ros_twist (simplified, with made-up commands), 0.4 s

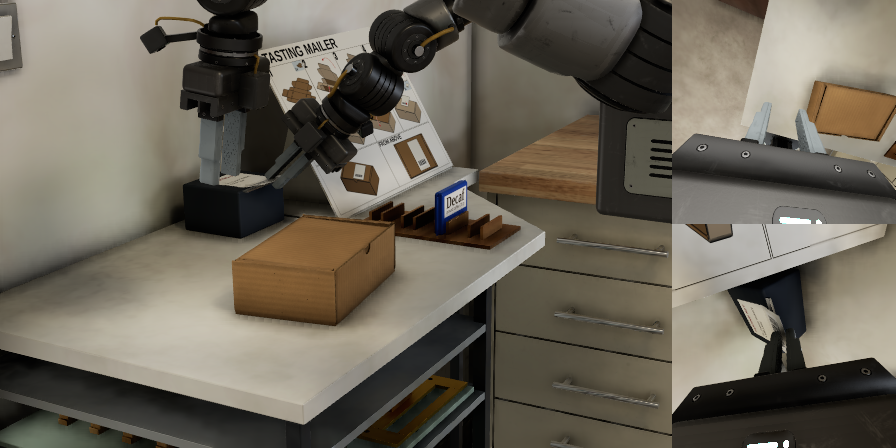R 756 -169 998, 68 22 -69, -71 -2 -71, 8. L 537 238 1121, 14 2 -99, 13 -99 0, 35. Camera -226 1183 1403, 52 -81 -28, -84 -54 -3

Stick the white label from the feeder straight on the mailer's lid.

right_twist: {linear: {x: 0.000, y: 0.000, z: 0.000}, angular: {x: 0.00, y: 0.00, z: 0.00}}
right_gripper: {position: 0.000}
left_twist: {linear: {x: 0.000, y: 0.000, z: 0.000}, angular: {x: 0.00, y: 0.00, z: 0.00}}
left_gripper: {position: 0.035}
